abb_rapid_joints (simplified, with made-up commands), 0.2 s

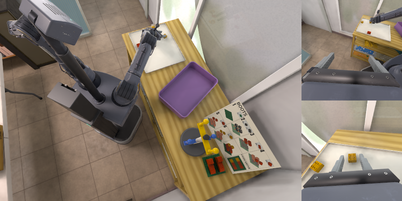R joints -7 76 4 60 -112 46 -66, 772 -153 59, 77 -38 -52, -44 -90 0, 48. L joints 70 -16 -16 115 42 85 56, 218 424 317, 71 -34 -62, -43 -90 0, 110. Torso joints 522. Base. Camera -247 -487 1156, 33 13 -94, 43 -90 2
T_ROB_R: MoveAbsJ [-7.5,75.5,4.2,59.8,-111.9,45.9,-65.8], v10, fine, tool0;
T_ROB_R: g_MoveTo 48.2;
T_ROB_L: MoveAbsJ [69.8,-16.4,-15.9,115.3,41.7,85.4,55.9], v10, fine, tool0;
T_ROB_L: g_MoveTo 110.0;
Set_torso [521.6];
Set_base [0.0,0.0,0.0];

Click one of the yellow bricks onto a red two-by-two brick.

T_ROB_R: MoveAbsJ [-6.5,78.0,4.1,55.2,-111.3,44.2,-67.6], v100, fine, tool0;
